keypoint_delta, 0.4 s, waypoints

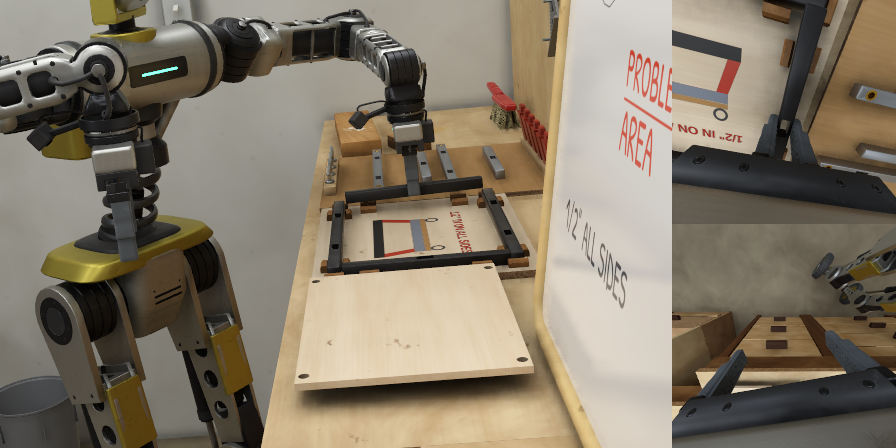R -287 334 1161, 0 100 1, -20 -1 98, 110. L 94 445 1694, 3 100 0, 2 0 100, 19. Base. Camera 492, -3 28 96, 100 10 0

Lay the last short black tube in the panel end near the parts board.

R500500500 L498503500498499482499499519 B500500500
